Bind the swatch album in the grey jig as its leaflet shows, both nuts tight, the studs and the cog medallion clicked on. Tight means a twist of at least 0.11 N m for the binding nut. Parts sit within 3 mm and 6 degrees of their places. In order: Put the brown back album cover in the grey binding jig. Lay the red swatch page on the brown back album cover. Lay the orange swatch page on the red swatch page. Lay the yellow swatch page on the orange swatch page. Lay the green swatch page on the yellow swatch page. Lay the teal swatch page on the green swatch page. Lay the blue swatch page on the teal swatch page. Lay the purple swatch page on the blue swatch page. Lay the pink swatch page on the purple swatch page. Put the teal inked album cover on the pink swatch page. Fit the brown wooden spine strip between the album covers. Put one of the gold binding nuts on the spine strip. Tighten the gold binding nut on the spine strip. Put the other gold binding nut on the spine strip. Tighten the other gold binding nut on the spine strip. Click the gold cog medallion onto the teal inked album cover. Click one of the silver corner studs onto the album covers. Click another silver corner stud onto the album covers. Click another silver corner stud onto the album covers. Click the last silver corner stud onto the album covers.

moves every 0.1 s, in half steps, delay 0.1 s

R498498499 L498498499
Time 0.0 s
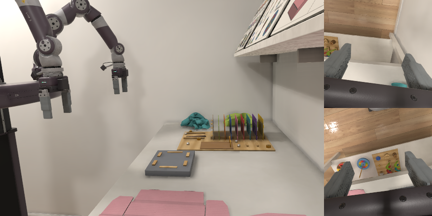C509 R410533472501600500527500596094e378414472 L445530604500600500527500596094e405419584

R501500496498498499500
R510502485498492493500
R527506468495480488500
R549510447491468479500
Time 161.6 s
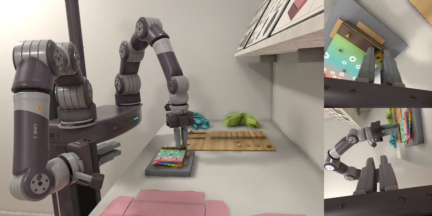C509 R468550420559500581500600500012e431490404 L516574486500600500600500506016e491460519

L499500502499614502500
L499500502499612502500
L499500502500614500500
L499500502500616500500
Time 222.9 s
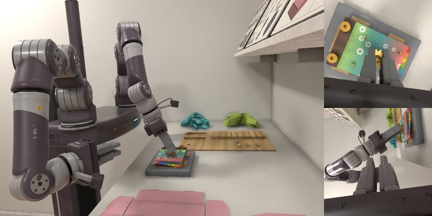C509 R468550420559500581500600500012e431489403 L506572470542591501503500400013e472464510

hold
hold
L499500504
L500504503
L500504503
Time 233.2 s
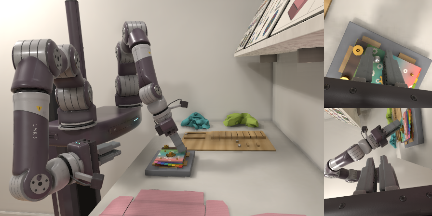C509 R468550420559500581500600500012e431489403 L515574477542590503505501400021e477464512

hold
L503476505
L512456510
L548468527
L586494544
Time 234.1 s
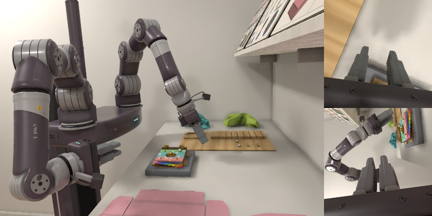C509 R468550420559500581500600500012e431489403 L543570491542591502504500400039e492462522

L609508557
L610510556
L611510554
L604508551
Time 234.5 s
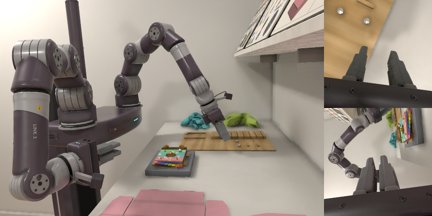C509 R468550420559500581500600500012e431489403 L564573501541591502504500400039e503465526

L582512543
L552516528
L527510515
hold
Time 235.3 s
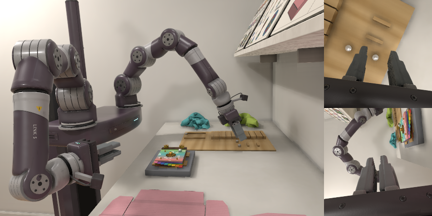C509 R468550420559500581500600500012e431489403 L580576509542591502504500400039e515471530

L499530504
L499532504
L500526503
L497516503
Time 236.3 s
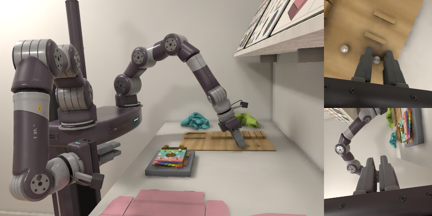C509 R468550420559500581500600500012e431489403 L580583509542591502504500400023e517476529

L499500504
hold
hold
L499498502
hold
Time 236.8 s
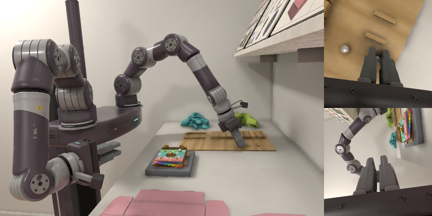C509 R468550420559500581500600500012e431489403 L580583509542591502504500400012e517477529

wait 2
L499472502
L499442502
L493412502
L481398497
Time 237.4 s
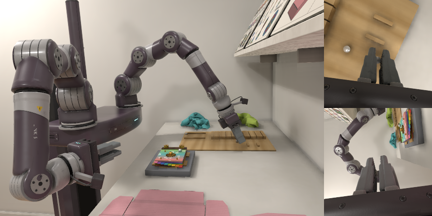C509 R468550420559500581500600500012e431489403 L580578509542591502504500400012e515472530

L446418483
L412452471
L390482463
L383502462
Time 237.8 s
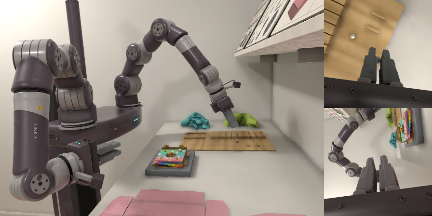C509 R468550420559500581500600500012e431489403 L569561505543590502504500400012e504459531

L380512462
L380512462
L380512462
L380512462499500502500
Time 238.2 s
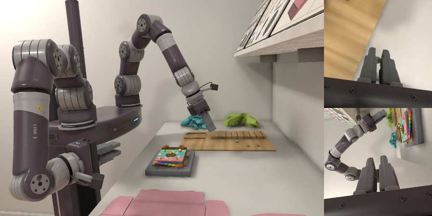C509 R468550420559500581500600500012e431489403 L541563495543590502504500400012e487455526

L382512461
L380512459
L385512463
L392512467
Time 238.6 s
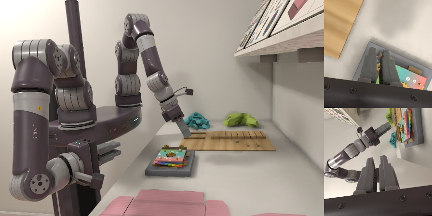C509 R468550420559500581500600500012e431489403 L519565488543590502504500400012e478455522

L413510474
L437508481
L461508488
L477510494
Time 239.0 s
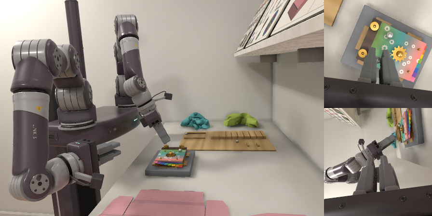C509 R468550420559500581500600500012e431489403 L500567481543590502504500400012e467457517

L490510497
L496508499500500500500
L499504502
hold
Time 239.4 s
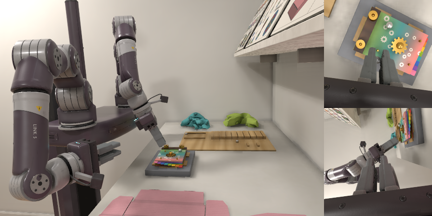C509 R468550420559500581500600500012e431489403 L498569480542591502504500400012e467458516

hold
L513506503
L526512503
L522514502
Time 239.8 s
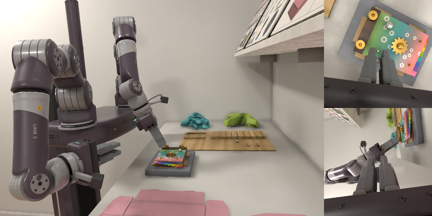C509 R468550420559500581500600500012e431489403 L500570480542591502504500400012e469459515

L512512502
L503510503
L499508502
L499504502
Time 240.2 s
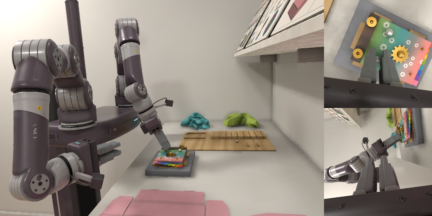C509 R468550420559500581500600500012e431489403 L502573480542591502504500400012e470461514

hold
hold
L500500503
L499504502
L499504502
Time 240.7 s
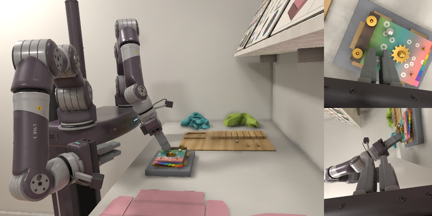C509 R468550420559500581500600500012e431489403 L502574480542591502504500400012e470461514

L499504502
L500504503
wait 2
L500500503
L500496503
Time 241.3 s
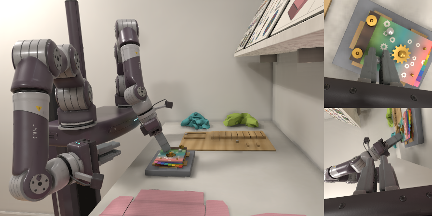C509 R468550420559500581500600500012e431489403 L502574480542591502504500400012e470462513

hold
hold
hold
L499498502
L499500502500500500514
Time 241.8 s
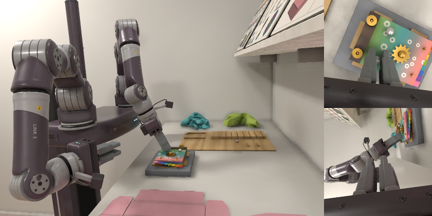C509 R468550420559500581500600500012e431489403 L502574480542591502504500400012e470461514

L499500502500500500509
hold
hold
hold
hold
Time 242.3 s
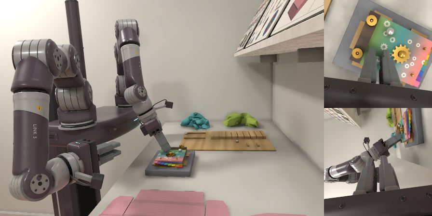C509 R468550420559500581500600500012e431489403 L502574480542591502504500400016e470462513

hold
hold
L500474503
L503448505
L527438518
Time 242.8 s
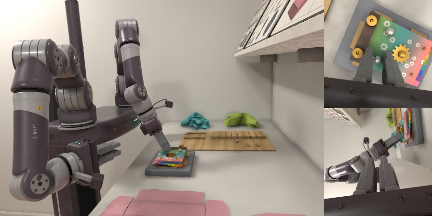C509 R468550419559500581500600500012e431489403 L502570480542591502504500400021e469458516

L554446532500500500518
L581474547
L597502555
L605516559
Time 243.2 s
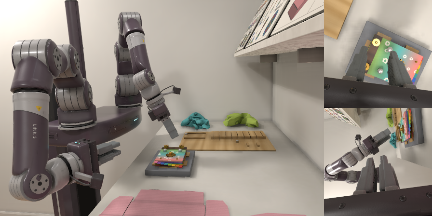C509 R468550420559500581500600500012e431489403 L512562486542591501504500400039e474453523

L606518560
L606516563
L603516561
L606516560500498497500
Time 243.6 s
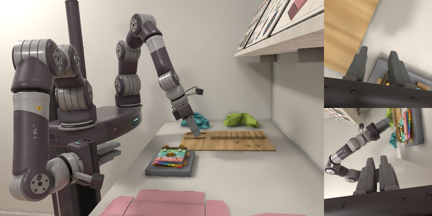C509 R468550420559500581500600500012e431489403 L538566500541591502504500400039e490457529

L606516560
L608516562
L609516560
L607514559
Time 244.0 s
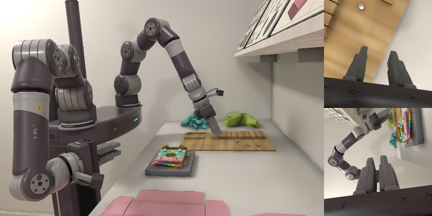C509 R468550420559500581500600500012e431489403 L558570511542591502505500400039e501460532

L601516556
L578518544
L552518531
L527512518
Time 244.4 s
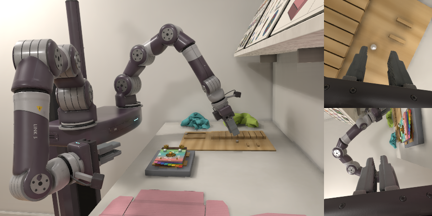C509 R468550420559500581500600500012e431489403 L578574522542591502505500400039e515466538

hold
hold
L500498500500500500500
hold
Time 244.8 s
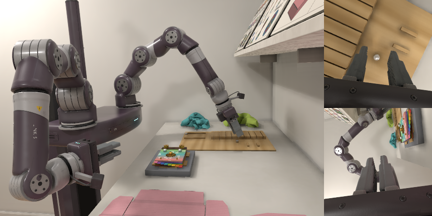C509 R468550420559500581500600500012e431489403 L581576524543590502505500400039e517468538

hold
L499504504500486500484
L499510504500472500500
L499516504500466500500
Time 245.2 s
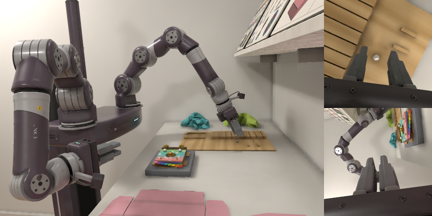C509 R468550420559500581500600500012e431489403 L582577524542591505512500401023e518470537

L499518504498468499500
L499522504498478499500
L497526503
L499518502
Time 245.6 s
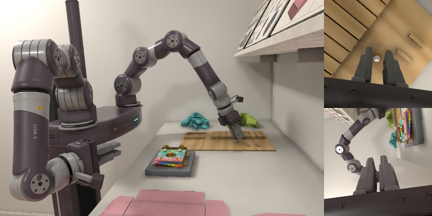C509 R468550420559500581500600500012e431489403 L582581524540591512530499405023e519473535

L500506503501500498500
L499500502
L499498502500500500500
hold
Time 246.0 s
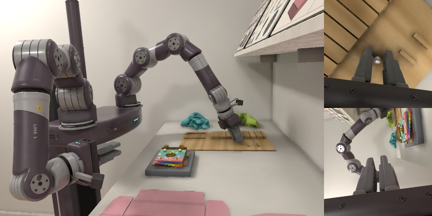C509 R468550420559500581500600500012e431489403 L581583524541590513531500405023e519475534

L499500502500500500477
hold
hold
hold
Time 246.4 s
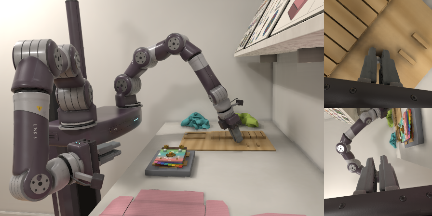C509 R468550420559500581500600500012e431489403 L582583524541590513531500405012e519476534

hold
L499498504
hold
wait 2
L499470502
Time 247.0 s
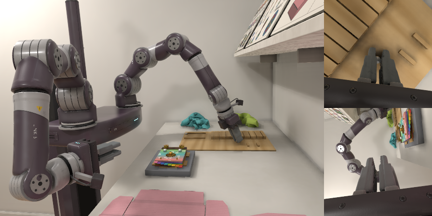C509 R468550420559500581500600500012e431489403 L582583525540590513531500405012e519475534

L497440500500502500500
L491408495499506502500
L479394488499508502500
L447418466499508502500
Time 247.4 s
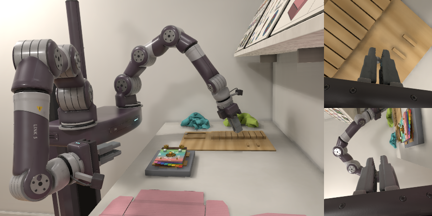C509 R468550420559500581500600500012e431489403 L581569524541590512528500404012e515467536

L417458443502508501500
L399486431502508501500
L394502427499508502500
L390510426499508502500
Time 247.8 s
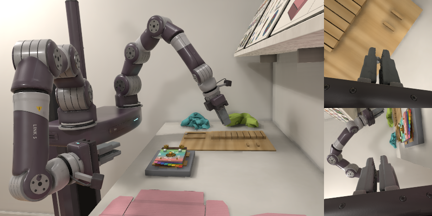C509 R468550419559500581500600500012e431489403 L563561511542590510522500403012e502457533

L393510428499508502500
L393510428499508502500
L390510426500508503500
L393510426500508503500
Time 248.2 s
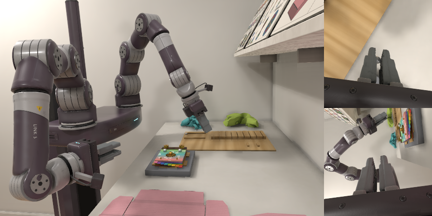C509 R468550420559500581500600500012e431489403 L540563495543590508517500401012e490456525

L391510427499508502500
L391510427499508502500
L391510424497506503500
L394510427497508503500
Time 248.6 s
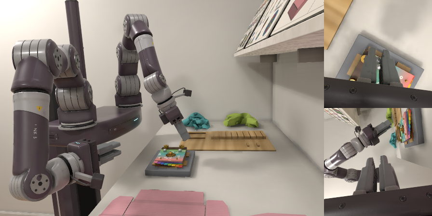C509 R468550420559500581500600500012e431489403 L518565479543590506511501401012e479457516

L397510429499508502500
L417508443499506502500
L438506459499504502500
L459506474
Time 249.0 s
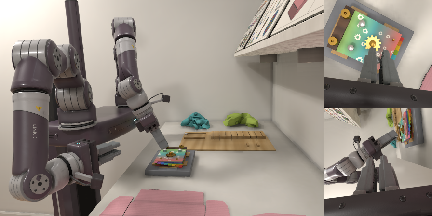C509 R468550420559500581500600500012e431489403 L497567464543590503507500400012e466461507

L476508485499502502500
L490508494
L496508499
L499506502
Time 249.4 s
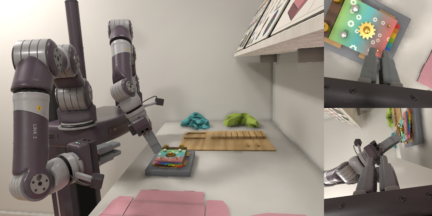C509 R468550420559500581500600500012e431489403 L494569462542591502506500400012e465463505

hold
hold
hold
L515506504
L526512506
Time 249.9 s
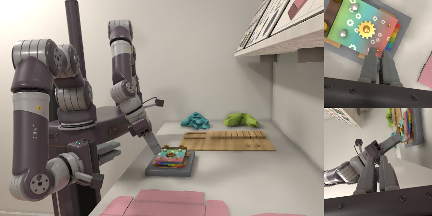C509 R468550420559500581500600500012e431489403 L494569462542591502506500400012e466464505

L522514505
L509512502
L503510503
L500508503
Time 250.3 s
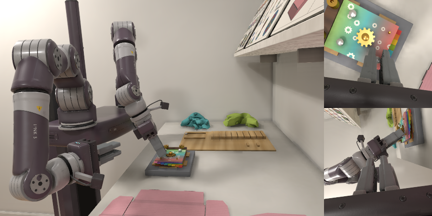C509 R468550420559500581500600500012e431489403 L498573462542591502506500400012e468466503

L499506502
hold
hold
L500500503
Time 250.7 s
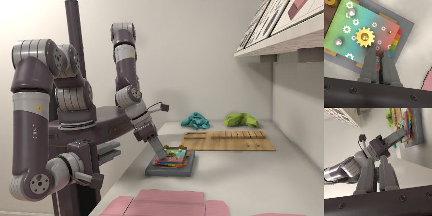C509 R468550420559500581500600500012e431489403 L498574462542591502506500400012e468466503

L500502503
L500504503
L500506503
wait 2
L500502503
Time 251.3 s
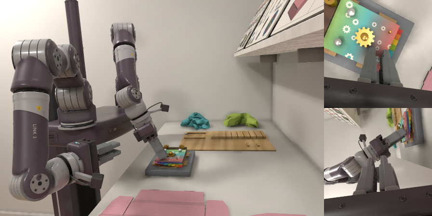C509 R468550420559500581500600500012e431489403 L498574462543590502506500400012e468466503

L500500503
L500498503
L500496503
hold
hold
L499496502
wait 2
L499500502
L499500502500502500515
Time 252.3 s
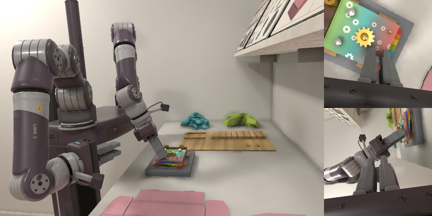C509 R468550420559500581500600500012e431489403 L498574462542591502506500400012e468466503

L500500503500502500509
L500498503500500500500
hold
hold
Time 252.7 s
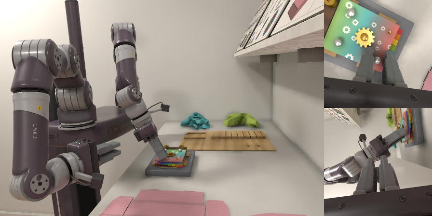C509 R468550420559500581500600500012e431489403 L498574462542591502505500400021e468466503

hold
L497480503494488500500
L497458503486474504500
L499442510475454508500
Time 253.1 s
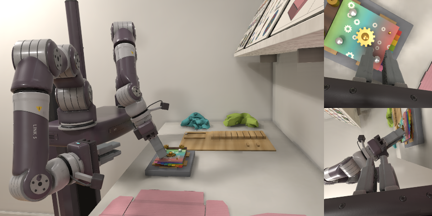C509 R468550419559500581500600500012e431489403 L498571462542591502511497401021e468465504

L503440521467436511500
L511462543463424513500
L517488567463418516518
L521504583465416517500
